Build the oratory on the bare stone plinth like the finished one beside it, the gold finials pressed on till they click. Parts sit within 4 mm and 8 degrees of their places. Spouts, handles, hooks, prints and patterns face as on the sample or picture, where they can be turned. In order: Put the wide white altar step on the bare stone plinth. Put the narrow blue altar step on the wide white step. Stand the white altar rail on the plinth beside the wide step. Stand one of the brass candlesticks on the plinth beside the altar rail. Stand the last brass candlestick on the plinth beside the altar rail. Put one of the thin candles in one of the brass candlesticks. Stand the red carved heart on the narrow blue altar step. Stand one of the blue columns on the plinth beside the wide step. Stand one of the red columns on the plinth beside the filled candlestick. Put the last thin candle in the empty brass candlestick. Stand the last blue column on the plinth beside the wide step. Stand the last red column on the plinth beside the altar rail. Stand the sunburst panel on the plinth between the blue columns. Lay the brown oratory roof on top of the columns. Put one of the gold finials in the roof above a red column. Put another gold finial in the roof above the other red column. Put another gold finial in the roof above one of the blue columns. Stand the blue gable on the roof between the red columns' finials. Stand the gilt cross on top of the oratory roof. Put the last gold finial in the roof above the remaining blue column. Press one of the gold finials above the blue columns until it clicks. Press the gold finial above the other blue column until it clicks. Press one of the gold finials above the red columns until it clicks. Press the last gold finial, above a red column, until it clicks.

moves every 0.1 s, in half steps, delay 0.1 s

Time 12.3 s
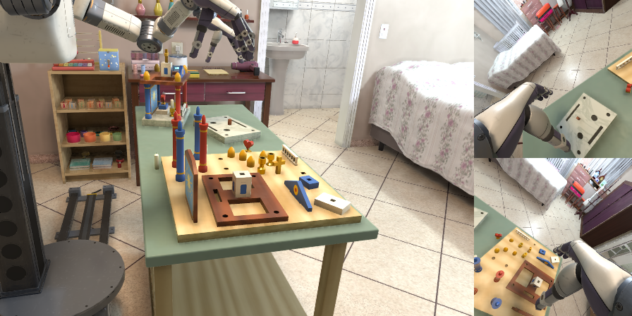C522 R489529458500600500596500527096t515488623i521606624m504606625r487607622l472604602e400473401 L487547576500600500404500473096t515512623i521394624m504394625r487393622l472396602e413536624

hold
B500498500
B500492500
B500484500
B500475500
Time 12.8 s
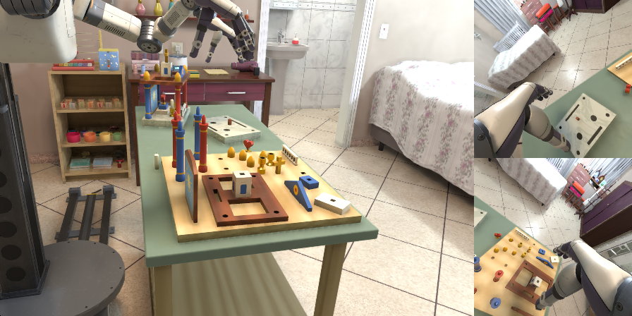C522 R489528456500600500596500527096t515488623i521606624m504606625r487607622l472604602e401473398 L488547574500600500404500473096t515512623i521394624m504394625r487393622l472396602e414536622

B500467500
B500459500
B500452500
B500446500
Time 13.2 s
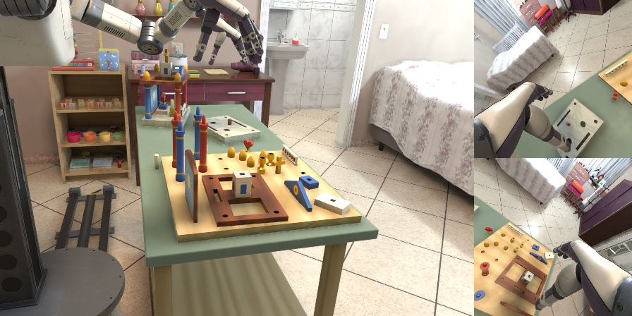C522 R494528440500600500596500527096t515488623i521606624m504606625r487607622l472604602e405473382 L492547558500600500404500473096t515512623i521394624m504394625r487393622l472396602e418536606

B500441500
B500437500
B500432500
B500429500
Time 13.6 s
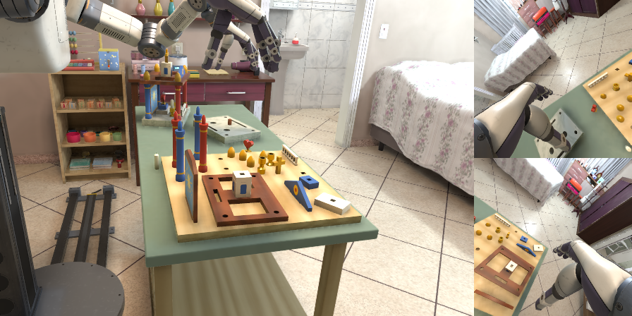C522 R501528415500600500596500527096t515488623i521606624m504606625r487607622l472604602e412473357 L499547532500600500404500473096t515512623i521394624m504394625r487393622l472396602e425536581

B500427500
B500426500
B500427500
B500428500
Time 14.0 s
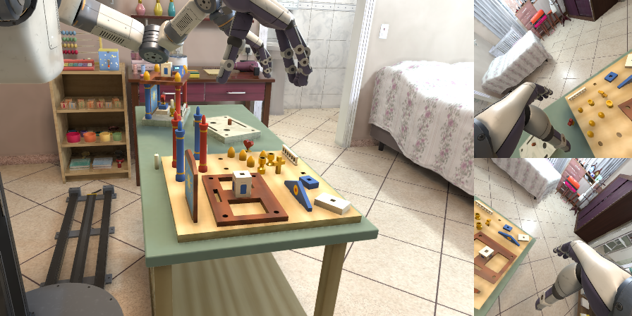C522 R509529385500600500596500527096t515488623i521606624m504606625r487607622l472604602e420473327 L508547502500600500404500473096t515512623i521394624m504394625r487393622l472396602e434536551

B500429500
B500431500
B500435500
B500440500
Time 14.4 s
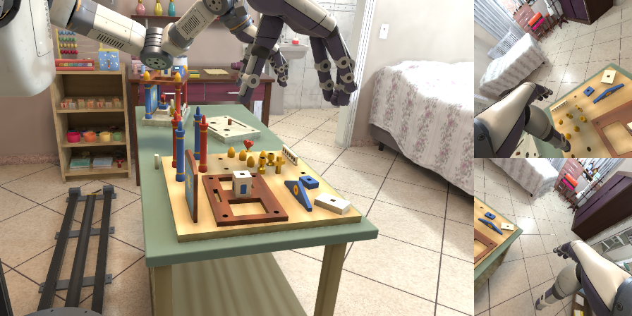C522 R516529360500600500596500527096t515488623i521606624m504606625r487607622l472604602e426473306 L515547478500600500404500473096t515512623i521394624m504394625r487393622l472396602e440536530

B500445500
B500451500
B500458500
B500465500
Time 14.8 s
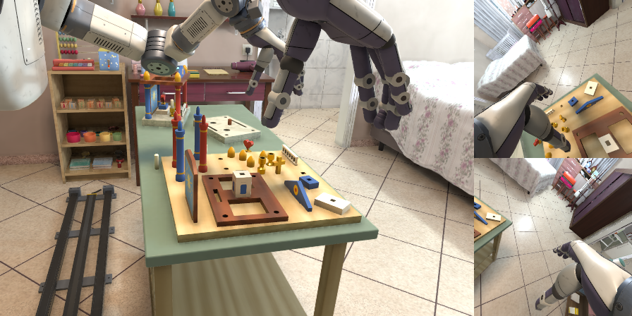C522 R523529336500600500596500527096t515488623i521606624m504606625r487607622l472604602e434473279 L521547454500600500404500473096t515512623i521394624m504394625r487393622l472396602e447536503

B500473500
B500481500
B500490500
hold
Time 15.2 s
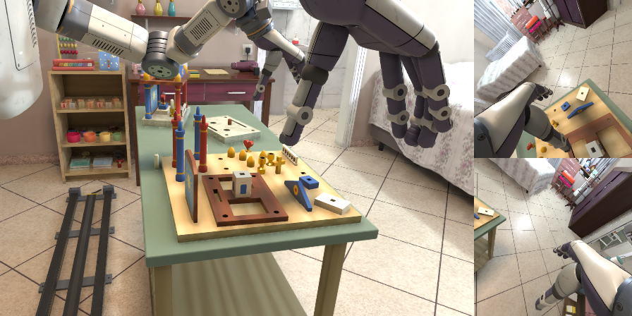C522 R525529328500600500596500527096t515488623i521606624m504606625r487607622l472604602e436473271 L524547445500600500404500473096t515512623i521394624m504394625r487393622l472396602e450536495

hold
hold
hold
hold
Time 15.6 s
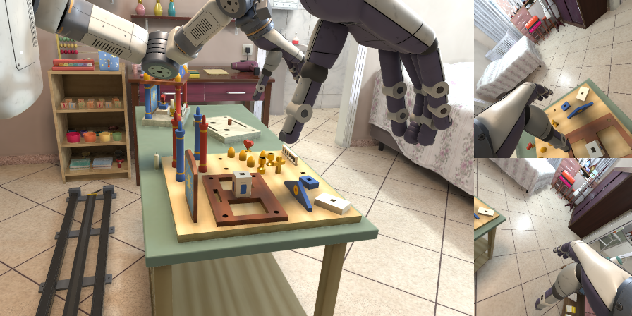C522 R525528329500600500596500527096t515488623i521606624m504606625r487607622l472604602e436473271 L523547447500600500404500473096t515512623i521394624m504394625r487393622l472396602e450536495

hold
R500508500e500510500 L500510500e500508500
R499524501e500526500 L499526501e500526500
R500542500e500542500 L500542503e500542500
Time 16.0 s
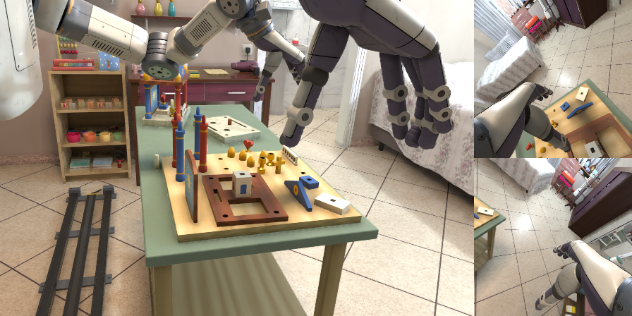C522 R525531328500600500596500527096t515488623i521606624m504606625r487607622l472604602e436475271 L523550446500600500404500473096t515512623i521394624m504394625r487393622l472396602e449538495

R501552499e500548500 L501550499e500550500
R501552499e500548500 L501550499e500548500
R500544500e500546500 L500544500e501544499
R499526501e500532500 L499526501e501530499
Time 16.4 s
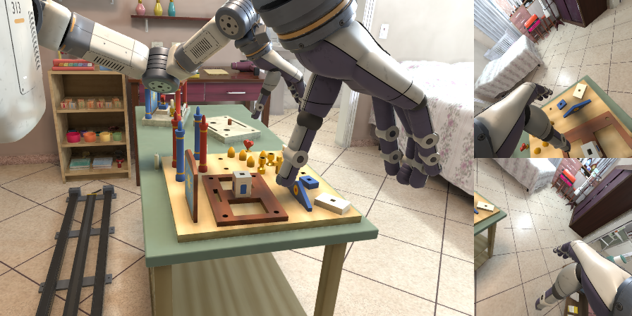C522 R525541328500600500596500527096t515488623i521606624m504606625r487607622l472604602e436485271 L523559446500600500404500473096t515512623i521394624m504394625r487393622l472396602e449548495

hold
hold
R500500500
hold
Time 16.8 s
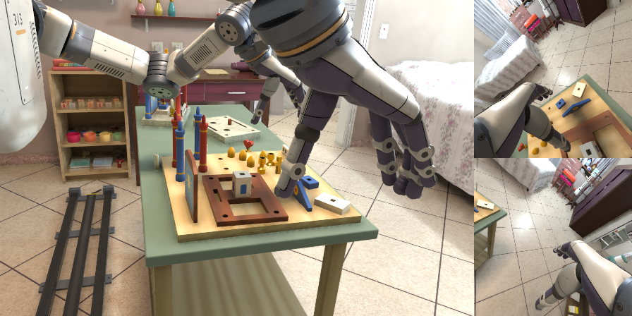C522 R525542328500600500596500527096t515488623i521606624m504606625r487607622l472604602e436487271 L523560446500600500404500473096t515512623i521394624m504394625r487393622l472396602e450550495

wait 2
Lr500502500
Li501500500m501500500r500520501l501508504
Li502500500r501552487l503537506
Li502500500m502500500r502562458l507561486
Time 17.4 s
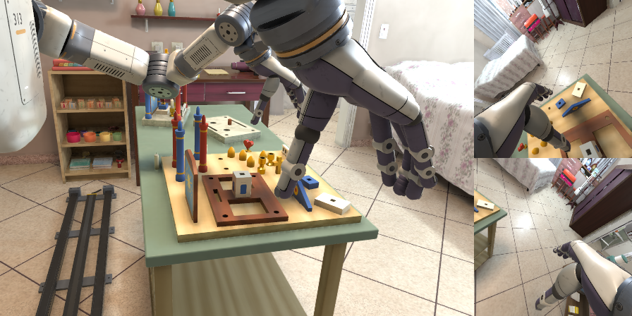C522 R525542328500600500596500527096t515488623i521606624m504606625r487607622l472604602e436487271 L523560446500600500404500473096t515512623i522395624m504394625r487406623l472401605e450550495

Lr502542447l506554460
Lr502515460l505527455
Lr501502486l501504473
Lr500500498l500500491
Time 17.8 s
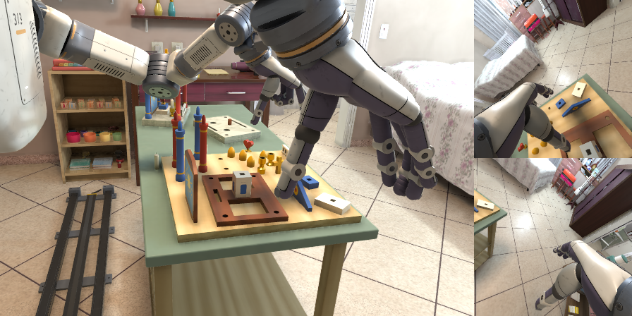C522 R525542328500600500596500527096t515488623i521606624m504606625r487607622l472604602e436487271 L523560446500600500404500473096t515512623i523394624m506394625r490460569l479462567e449550495

L501498499t500495501i501507501m500506500r500500497l500500495
L504488499500498500500t500488501i501515501m500512500
L511482497500494500500t500488501i500514501m500512500
L530500493500484500500t500487500i500511500m500512500
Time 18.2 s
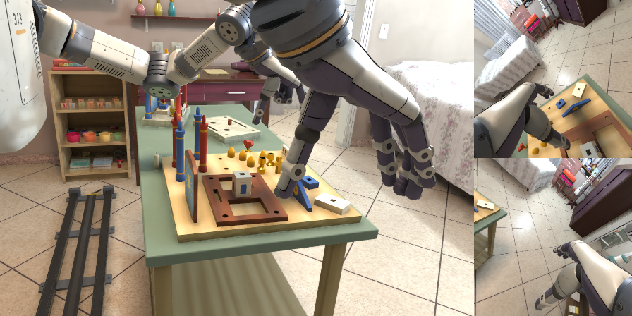C522 R525542329500600500596500527096t515488623i521606624m504606625r487607622l472604602e436487271 L524559446500600500404500472085t515504624i524406626m506402625r490460566l479461560e451548494

L548530487500474500500t500495500i500504500m500505500e525486465
L564562483500466500500t500494500i500503500m500505500e526486458
L572578483500462500500t500495500m500502500e526492444
L575588483501462499500t500486500i499506500m500506500r500499498l500499498
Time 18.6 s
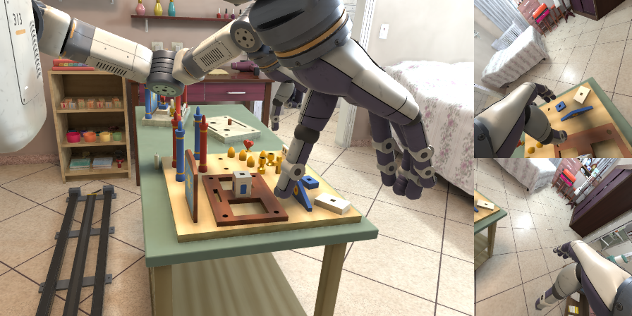C522 R525542328500600500596500527096t515488623i521606624m504606625r487607622l472604602e436486271 L534566444499600500411499455068t515495624i524413626m506411625r490460566l479461560e456546485

L574590482501462499500t500495500i500502500m500503500r500499500l500499500
L572594480501462499500t500503500i500499500m500501500e529490406
L570592480500464500500r500500501e530468402
L558582485500470497500e527462404
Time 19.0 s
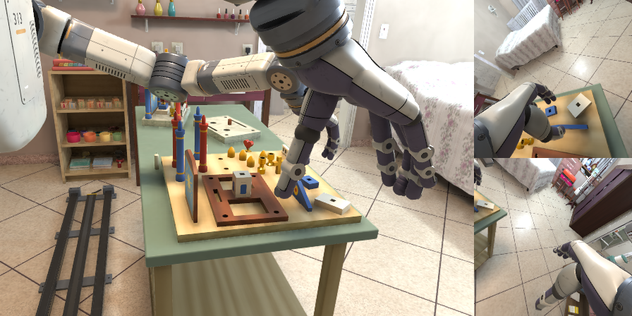C522 R525542328500600500596500527096t515488623i521606624m504606625r487607622l472604602e436486271 L547582440499600500423499436059t515488624i523415626m506414625r490459566l478461559e460546472

L545570490500476497500e516462401
L528556495500484497500e509474417
L514544497e504486438
L506528500499496499500e501498469
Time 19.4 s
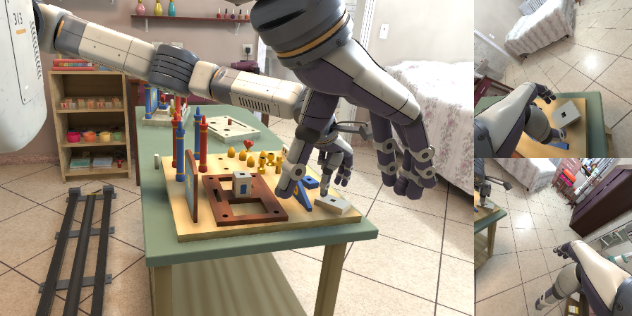C522 R525542328500600500596500527096t515488623i521606624m504606625r487607622l472604602e436486271 L557598438499600500436500423065t515493624i524413626m506414625r490459566l478460560e464538450

Le502500487
hold
hold
hold
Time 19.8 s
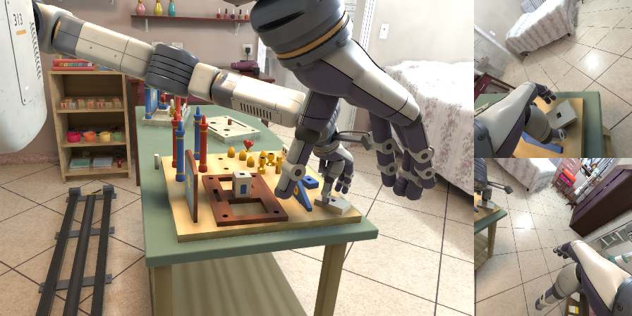C522 R525542329500600500596500527096t515488623i521606624m504606625r487607622l472604602e436487271 L557600438500600500437500422065t515493624i524413626m506414625r490459566l478460560e464538448

L499508499t500495500i500504500m500505500
L500514497503500500500
L500520497t500495500i500504500m500505500
L500520497t500495500i500504500m500505500
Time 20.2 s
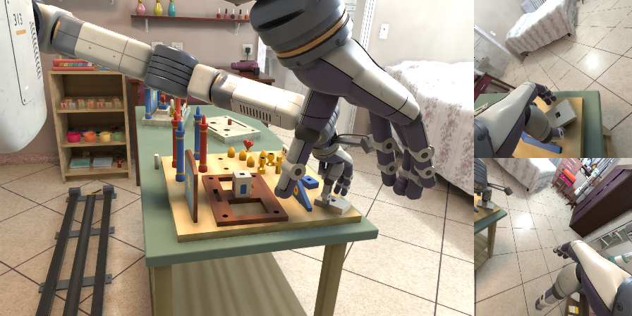C522 R525542329500600500596500527096t515488623i521606624m504606625r487607622l472604602e436487271 L557602438500600501437500422057t515489624i524417626m506418625r490459566l478460560e464538447

L497518500i500505500m500505500
L500512500t500496500m500505500
L500506500t500496500i500505500m500505500
Lt500496500i500505500m500505500
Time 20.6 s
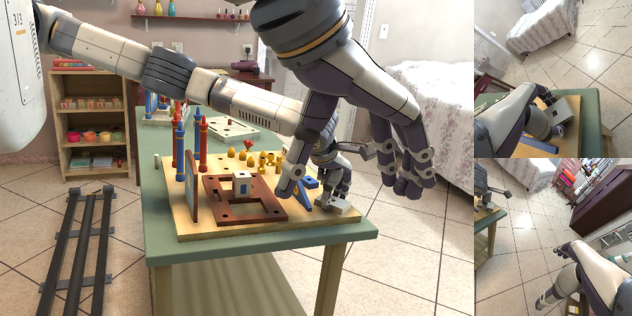C522 R525542329500600500596500527096t515488623i521606624m504606625r487607622l472604602e436487271 L557605438500600501437501422046t515484624i524422626m506424625r490459566l478460560e463539442

L500500500t500496500i500506500m500505500
Lt500501500i500506500m501500500
Lt500499500i500501500m500501500
L500492500t500494499i500502499m500503499r500500499l501500499
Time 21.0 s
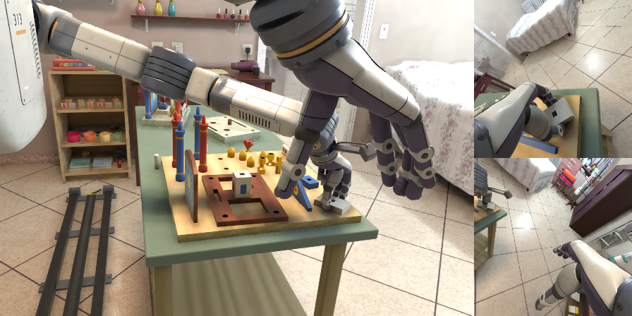C522 R525542328500600500596500527096t515488623i521606624m504606625r487607622l472604602e436487271 L557605438500600501437501422043t515485625i524427626m506426626r490459566l478460560e463539442

L500478500t500492499r500500497l501500497
L500456506
L496432513i500503500m500503499r500500497e510478574
L485422537500502500500r500500497l500500498e511468609
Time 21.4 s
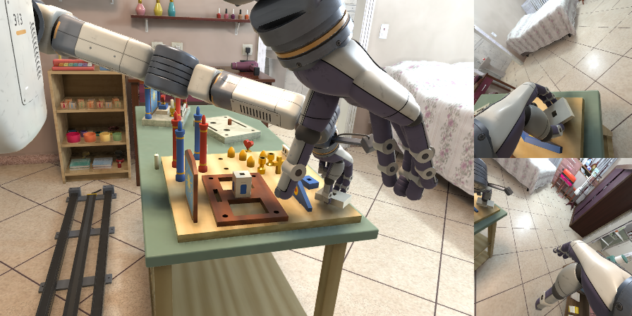C522 R525542328500600500596500527096t515488623i521606624m504606625r487607622l472604602e436487271 L557599438500600501437501422042t515483624i524426625m506427626r490460563l479460557e464539447

L469430566499504501500e500472639
L459450593499506501500e483488650
L453472607499506501500r500499499l500499499e466500644
L451488611499506501500
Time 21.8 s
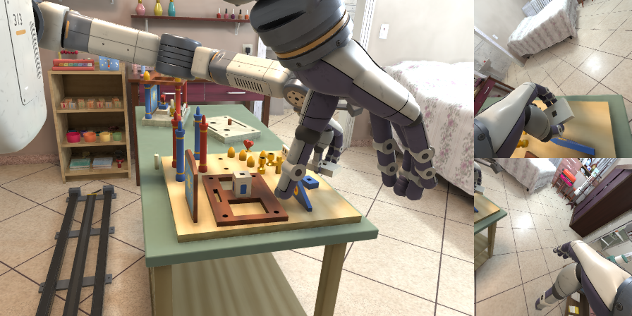C522 R525542329500600500596500527096t515488623i521606624m504606625r487607622l472604602e436487271 L550586455501600501435501424041t515483624i524427626m506427625r490460561l479460555e462534479

L451498611499506501500
L451502611500506500500
L451504611501506501500
L451504614501506501500
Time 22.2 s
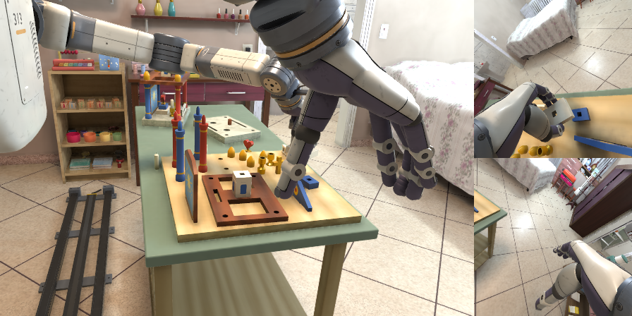C522 R525542328500600500596500527096t515488623i521606624m504606625r487607622l472604602e436487271 L541586474500600501432501427041t515483624i524427626m506427625r490459560l479459555e454536497

L453502609499508501500
L451504611499508501500
L451504611500506500500e427492574
L451502611500506500500e428488567
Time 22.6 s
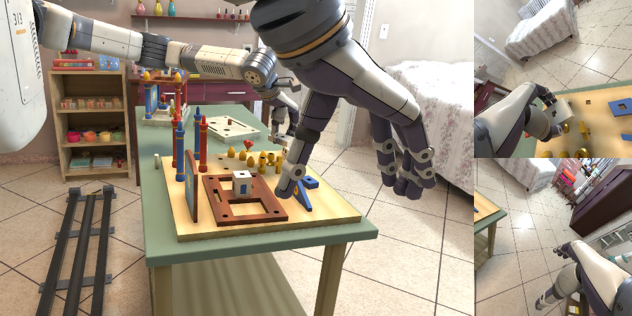C522 R525542328500600500596500527096t515488623i521606624m504606625r487607622l472604602e436487271 L530587499500600501428500431041t515483624i524427626m506427625r490459560l479459555e436536518

L451502611500506500500t501494499i499503499e425488561
L451502611500506500500e424490554
L451504611500506500500e427492545
L453504612500506500500e426488541
